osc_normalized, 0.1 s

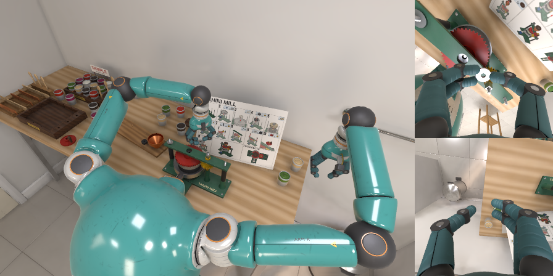R 399 -450 312, 0 -1 -100, -15 99 -1, 27, tips 0 -23 146, 12 21 146, -12 22 147. L 410 22 222, 0 0 -100, 71 -71 0, 17, tips 0 18 129, 12 -14 131, -12 -18 131. Base. Camera -187 -289 926, 64 30 -71, 45 -89 3

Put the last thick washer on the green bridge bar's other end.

[0.000, 0.000, 0.000, 0.000, 0.000, 0.000, 0.57, 0.000, 0.000, 0.000, 0.000, 0.000, 0.000, 0.000, 0.000, 0.000, -0.030, -0.150, 0.001, 0.000, 0.000, 0.000, 0.97, 0.000, 0.000, 0.000, 0.000, 0.000, 0.000, 0.000, 0.000, 0.000, 0.000, 0.000, 0.000]
